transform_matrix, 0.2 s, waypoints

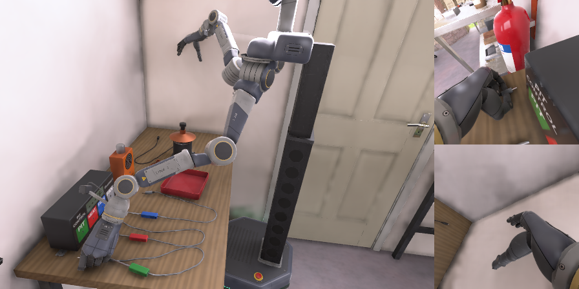R 497 -140 463, 20 -30 -93, 98 12 17, 96, tips 15 -12 123, 21 106 124, 4 106 125, -13 107 122, -28 104 102. L 402 740 -5, 34 11 -93, 30 -95 0, 0, tips 18 -36 105, 19 -57 106, 6 -45 63, -10 -42 57, -22 -42 51. Base. Camera -54 1082 629, 26 -86 -45, -94 -32 7
right matrix: -0.065 0.977 0.201 0.497 0.946 0.125 -0.298 -0.140 -0.317 0.171 -0.933 0.463; gripper: 0.096; thumb: 0.015 -0.012 0.123; index: 0.021 0.106 0.124; middle: 0.004 0.106 0.125; ring: -0.013 0.107 0.122; little: -0.028 0.104 0.102
left matrix: 0.890 0.300 0.343 0.402 0.279 -0.954 0.110 0.740 0.361 -0.002 -0.933 -0.005; gripper: 0.000; thumb: 0.018 -0.036 0.105; index: 0.019 -0.057 0.106; middle: 0.006 -0.045 0.063; ring: -0.010 -0.042 0.057; little: -0.022 -0.042 0.051
base: 0.000 0.000 0.000

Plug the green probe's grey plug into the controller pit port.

right matrix: -0.066 0.978 0.199 0.497 0.947 0.125 -0.297 -0.139 -0.315 0.169 -0.934 0.463
left matrix: 0.891 0.293 0.345 0.390 0.273 -0.956 0.107 0.727 0.361 -0.001 -0.932 0.026; thumb: 0.020 -0.053 0.095; index: 0.022 -0.041 0.097; ring: -0.011 -0.042 0.057; little: -0.021 -0.041 0.052
base: 0.000 0.000 -0.001
